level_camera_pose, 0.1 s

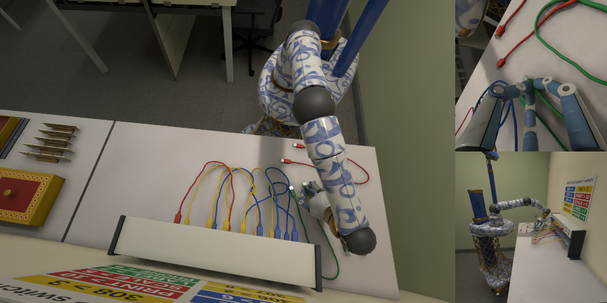R 246 736 187, -13 75 65, 14 67 -73, 8, tips 0 -8 145, 13 5 145, -13 5 146. Base. Camera 1566, -5 90 42, 100 5 0
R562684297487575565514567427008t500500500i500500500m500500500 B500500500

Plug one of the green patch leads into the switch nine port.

R562681297487574565514567427000t500504498i487496494m513495494
